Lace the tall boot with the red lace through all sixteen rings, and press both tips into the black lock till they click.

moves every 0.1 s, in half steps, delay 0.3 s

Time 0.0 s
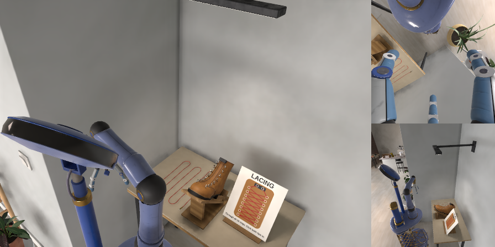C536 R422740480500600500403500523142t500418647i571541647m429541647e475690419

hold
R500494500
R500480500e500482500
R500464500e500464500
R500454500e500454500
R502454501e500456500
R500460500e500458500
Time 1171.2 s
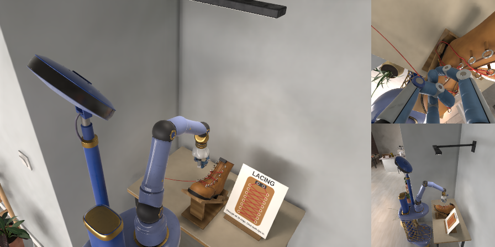C536 R524788551500600499578500438020t500527596i511507643m512492620e481688494

hold
Rt500499499m495504506
Rt500499499i504502501m494504506
Rm494504506
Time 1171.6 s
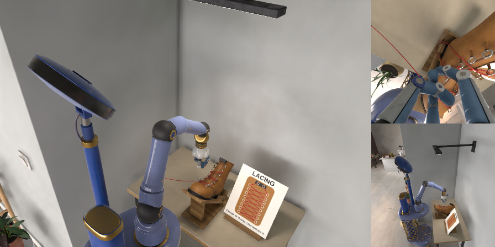C536 R524788551500600499578500438021t500528599i516509646m509494626e481688494

Rt500500499i501501500m494504506
Rm494504506
Rt500501500m493504505
Rt500500501m493504505
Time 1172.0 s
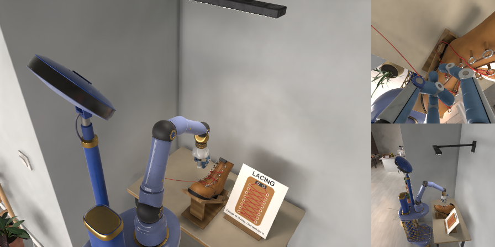C536 R524788551500600499578500438019t500527598i519511647m503498631e481688494

Rt500500502m493504505
Rt500500502m493504504
Rm492504504
Rt500500498m492504504
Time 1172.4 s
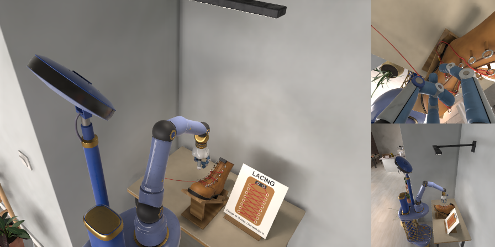C536 R524788551500600499578500438020t500527598i520511647m496503638e481688494

Rt500499499m492504504
R497508501493500492500t500499498m494504503
R494520504480502480500m495503503
R490534508468502468500m496502502
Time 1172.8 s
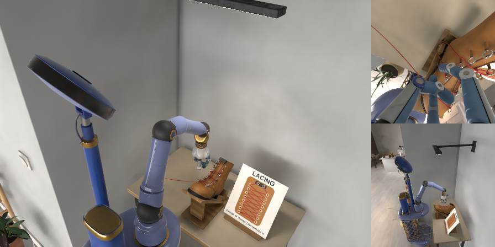C536 R524788551500600499578500438027t500527598i520511647m487507643e481688494

R487542509462502459500t500501501
R487546509457502454500
R487548509456504452500t500501502m499501501
R487550509456504452500t500501502
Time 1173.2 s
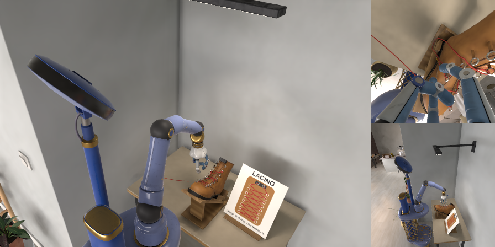C536 R523794551519596479574472439031t500527597i520511647m481511646e476693504

R488550508455502454500t500501502
R489552504455502454500t500501502
R493554501455502454500t500500502
R500562496453502457500
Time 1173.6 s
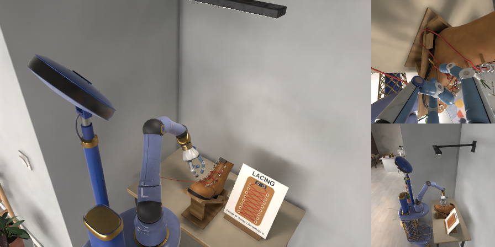C536 R521804553547573450556432454033t500528600i520511647m480512647e464711525

R509572489453500463500t500500501
R515566481460500471500
R517546477473500481500
R519526478486500492500
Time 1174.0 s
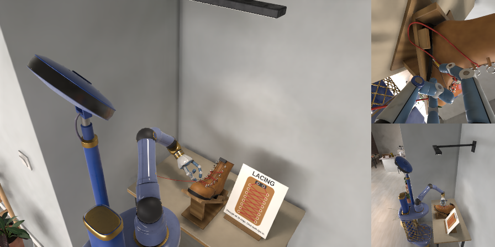C536 R521814552562540432534409477033t500528602i520511647m480512647e456741540

R519514478
R514506484
hold
hold
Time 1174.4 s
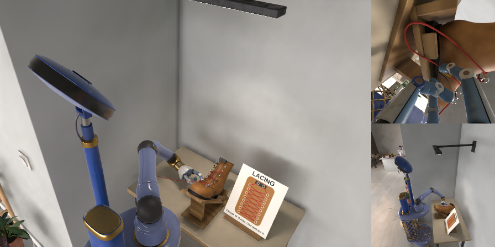C536 R525823547565520427523403493034t500529602i520511647m480512647e457753542

Ri501501501
Ri502502502
R501500498i503502502
R503500497i504503502
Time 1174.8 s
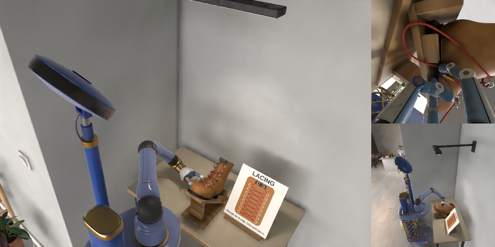C536 R526823546565520427523403493033t500528602i519511646m480512647e457753542

R504500495
R500498500i505504502
Ri506504502
Ri506504501
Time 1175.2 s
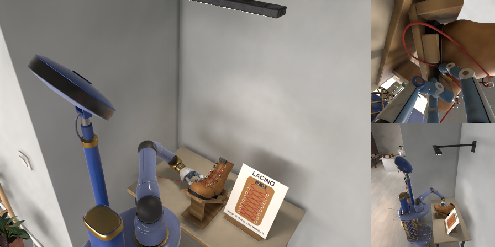C536 R526823546565520427523403493033t500529602i519511647m480512647e457753542

R503500499
Ri504504501
Ri503503501
Ri502503501
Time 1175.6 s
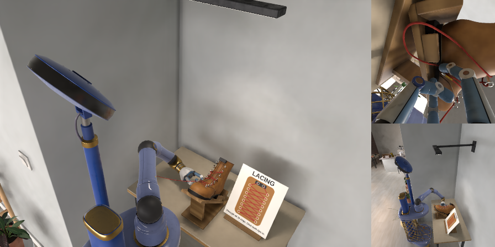C536 R526823546565520427523403493034t500529602i521512646m480512647e457753542

Ri502502502
Ri500501502
Ri499501501
Ri499501501
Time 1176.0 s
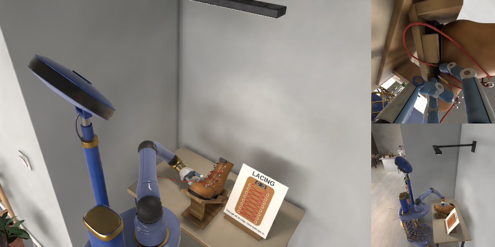C536 R526823546565520427523403493034t500529602i520512646m480512647e457753542

hold
Ri500501500
Ri501501500
Ri502502500
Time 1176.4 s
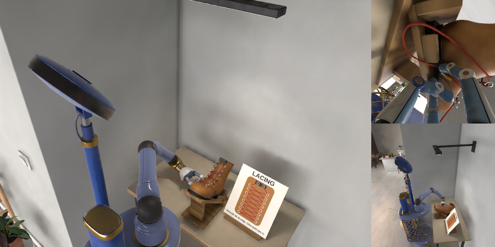C536 R526823546565520427523403493033t500529602i519511647m480512647e457753542

Ri503502500
Ri504502500
Ri505502500
Ri505502501
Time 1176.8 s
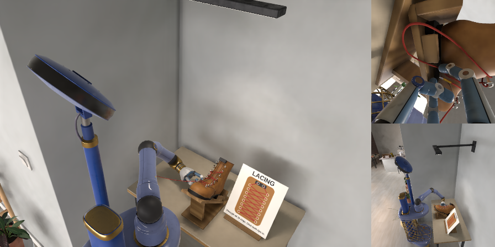C536 R526823546565520427523403493033t500528602i519511646m480512647e457753542

Ri504502502
Ri500501502
Ri497500501
Ri495500501
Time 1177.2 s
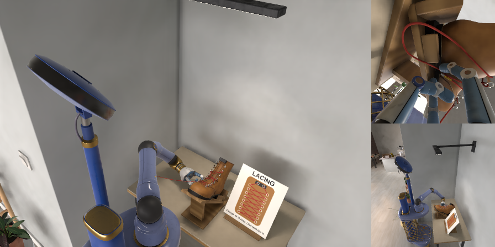C536 R526823546565520427523403493035t500529602i521512646m480512647e457753542

Ri495500500
hold
Ri500502500
Ri503502500
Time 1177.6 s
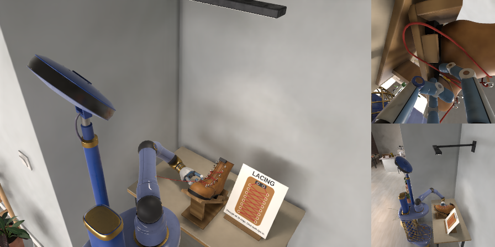C536 R526823546565520427523403493032t500528602i518511647m480512647e457753542

Ri505502500
Ri506500500
Ri507500500
Ri507500501
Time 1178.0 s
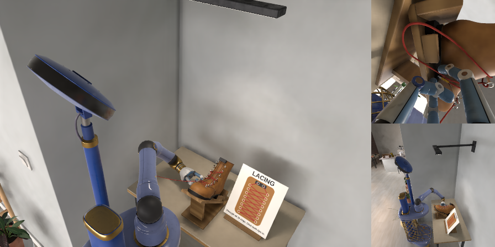C536 R526823546565520427523403493032t500529602i517512646m480512647e457753542

hold
Ri501501502
Ri496502501
Ri493503501
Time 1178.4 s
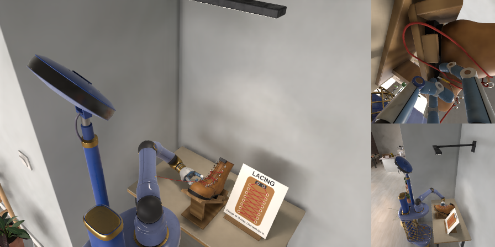C536 R526823546565520427523403493035t500528602i523510646m480512647e457753542

Ri493504501
Ri494504500
R500498500i497503500
R494496508501498498500i502502500
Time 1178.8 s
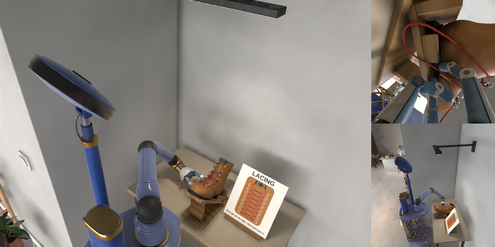C536 R526823546565520427523403493032t500529602i517511647m480512647e457753542

R493494516i505499500
R500496520i507498500
R510496518i504498500
R508498510i501499500
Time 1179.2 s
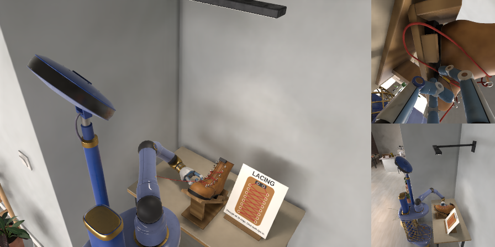C536 R525823547566520428522403493032t500529602i516514647m480512647e456753542

hold
R501500498
hold
hold
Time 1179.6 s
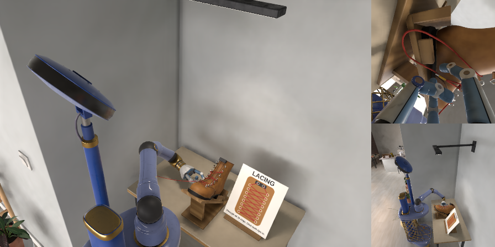C536 R526822550566520428522403493034t500528602i520511647m480512647e458755542

hold
hold
hold
hold
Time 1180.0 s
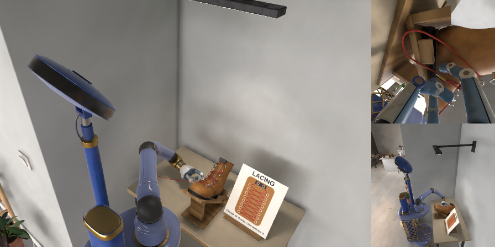C536 R526822550566520428522403493034t500529602i520511647m480512647e458754542

hold
hold
hold
hold
